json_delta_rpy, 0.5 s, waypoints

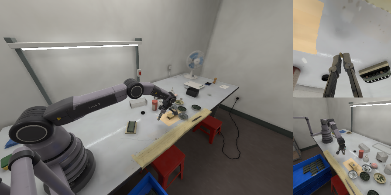R 550 -148 74, -13 28 -95, -92 -40 1, 4. Camera 49 -442 591, 66 55 -51, 64 -77 0

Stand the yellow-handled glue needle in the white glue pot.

{"arm": {"position": {"x": 79.8, "y": -15.2, "z": 39.2}, "rotation": {"roll": -29.8, "pitch": -12.4, "yaw": 11.6}, "grip": 0.00}}
